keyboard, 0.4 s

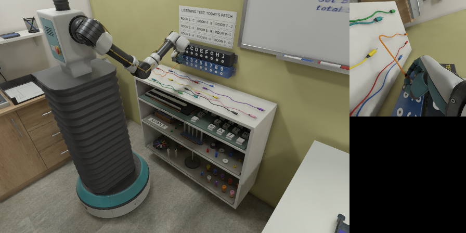R 23 589 1464, 38 84 39, -77 5 64, 2, tips 18 34 107, 19 56 109, 6 45 63, -10 43 55, -22 42 50. Base. Camera 1549, -2 58 81, 100 3 0

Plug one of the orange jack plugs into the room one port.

> d1 x2 thumb -1 1 -1
